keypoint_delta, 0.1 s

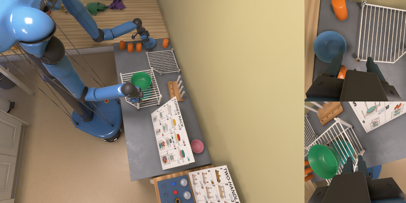R -15 954 490, 26 93 26, -6 28 -96, 17. L 39 1066 1107, 42 90 4, 12 -2 -99, 67. Base. Camera 1997, 6 90 44, 100 -7 0

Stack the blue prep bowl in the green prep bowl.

R500500500 L512510549493505504486503503 B500500500
